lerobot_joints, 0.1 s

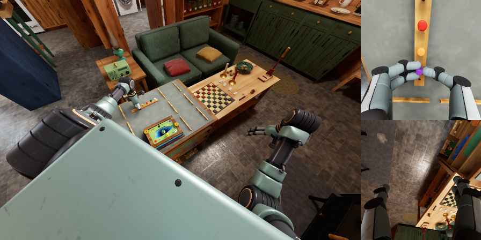R joints 22 -8 98 -8 -111 -91, 544 -195 176, 16 0 -99, 0 100 0, 126, tips 0 -75 146, 12 74 147, -12 74 147. L joints 12 46 57 46 -79 43, 418 608 27, 0 0 -100, -41 -91 0, 2, tips 0 11 129, 12 -8 130, -12 -9 131. Torso joints 780. Base. Head 32 58. Camera 112 39 757, 45 28 -85, 53 -85 0
{"right_j1.pos": 22.1, "right_j2.pos": -7.7, "right_j3.pos": 98.1, "right_j4.pos": -7.9, "right_j5.pos": -111.1, "right_j6.pos": -91.1, "right_grip.pos": 100, "right_thumb_x.pos": 0.0, "right_thumb_y.pos": -74.9, "right_thumb_z.pos": 145.6, "right_index_x.pos": 11.5, "right_index_y.pos": 73.7, "right_index_z.pos": 146.7, "right_middle_x.pos": -11.5, "right_middle_y.pos": 73.7, "right_middle_z.pos": 146.7, "left_j1.pos": 11.6, "left_j2.pos": 45.8, "left_j3.pos": 57.5, "left_j4.pos": 45.8, "left_j5.pos": -78.7, "left_j6.pos": 42.8, "left_grip.pos": 2, "left_thumb_x.pos": 0.0, "left_thumb_y.pos": 10.7, "left_thumb_z.pos": 129.3, "left_index_x.pos": 11.5, "left_index_y.pos": -8.1, "left_index_z.pos": 130.3, "left_middle_x.pos": -11.5, "left_middle_y.pos": -9.3, "left_middle_z.pos": 130.6, "t1.pos": 779.8, "forward.pos": 0.0, "left.pos": 0.0, "turn_left.pos": 0.0, "pan.pos": 32.1, "tilt.pos": 58.1}

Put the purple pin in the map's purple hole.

{"right_j1.pos": 22.1, "right_j2.pos": -7.7, "right_j3.pos": 98.2, "right_j4.pos": -7.9, "right_j5.pos": -111.1, "right_j6.pos": -91.1, "right_grip.pos": 100, "right_thumb_x.pos": 0.0, "right_thumb_y.pos": -74.9, "right_thumb_z.pos": 145.6, "right_index_x.pos": 11.5, "right_index_y.pos": 73.6, "right_index_z.pos": 146.8, "right_middle_x.pos": -11.5, "right_middle_y.pos": 73.6, "right_middle_z.pos": 146.8, "left_j1.pos": 11.6, "left_j2.pos": 45.8, "left_j3.pos": 57.5, "left_j4.pos": 45.8, "left_j5.pos": -78.7, "left_j6.pos": 42.8, "left_grip.pos": 0, "left_thumb_x.pos": 0.0, "left_thumb_y.pos": 9.1, "left_thumb_z.pos": 128.7, "left_index_x.pos": 11.5, "left_index_y.pos": -7.4, "left_index_z.pos": 130.0, "left_middle_x.pos": -11.5, "left_middle_y.pos": -6.6, "left_middle_z.pos": 129.7, "t1.pos": 779.8, "forward.pos": 0.0, "left.pos": -0.1, "turn_left.pos": 0.0, "pan.pos": 32.1, "tilt.pos": 58.1}
